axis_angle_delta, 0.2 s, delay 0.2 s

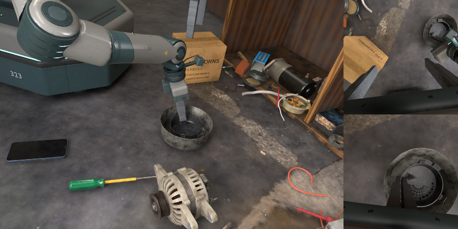R 596 -181 41, 22 13 -97, 50 -87 0, 4. L 557 -6 294, 0 0 -100, 0 -100 0, 128. Camera 735 -908 627, -19 76 -62, 94 31 10

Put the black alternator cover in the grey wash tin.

right position: 0.0 0.0 0.0; rotation: 0.64 0.76 0.02 0.1; gripper: 1.6
left position: 0.0 0.0 0.0; rotation: -0.65 -0.76 0.03 0.1
